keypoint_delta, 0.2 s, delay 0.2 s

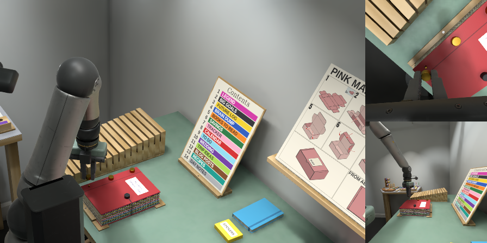R -226 1179 1475, 0 100 0, 100 0 -9, 17. Camera 1282, 3 54 84, 100 -6 0

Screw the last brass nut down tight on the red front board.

R500527501506501499493501500
